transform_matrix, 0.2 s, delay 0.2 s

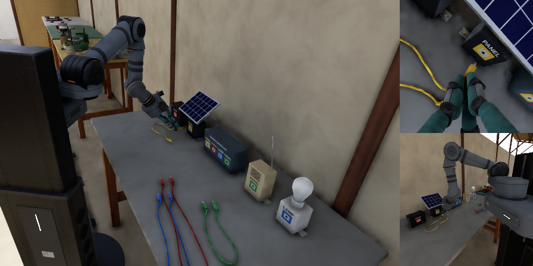R 381 -402 66, 33 -56 -76, 38 -66 65, 7. Base. Camera -787 -583 690, 87 4 -48, 9 -99 7
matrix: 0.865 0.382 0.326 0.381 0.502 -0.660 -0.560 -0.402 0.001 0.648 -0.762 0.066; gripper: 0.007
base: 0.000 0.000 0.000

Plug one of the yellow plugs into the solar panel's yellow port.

matrix: 0.872 0.374 0.314 0.390 0.489 -0.665 -0.565 -0.417 -0.003 0.647 -0.763 0.061; gripper: 0.001
